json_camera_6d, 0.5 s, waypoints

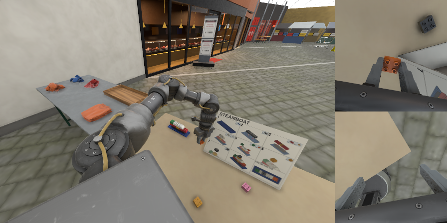R 584 534 168, 0 81 59, 55 49 -67, 110. L 217 191 733, 0 81 59, 91 -25 34, 31. Base. Head 56 36. Camera 693, 0 -81 -59
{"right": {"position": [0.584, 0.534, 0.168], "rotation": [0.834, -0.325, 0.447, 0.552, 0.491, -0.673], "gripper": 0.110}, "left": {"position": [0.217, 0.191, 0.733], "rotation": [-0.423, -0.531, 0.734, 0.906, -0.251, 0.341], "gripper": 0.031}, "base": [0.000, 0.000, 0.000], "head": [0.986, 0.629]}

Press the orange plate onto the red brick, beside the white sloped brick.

{"right": {"position": [0.584, 0.534, 0.168], "rotation": [0.834, -0.325, 0.447, 0.552, 0.491, -0.674], "gripper": 0.110}, "left": {"position": [0.150, 0.107, 0.846], "rotation": [-0.732, -0.401, 0.551, 0.681, -0.430, 0.592], "gripper": 0.022}, "base": [0.000, 0.000, 0.000], "head": [0.985, 0.629]}
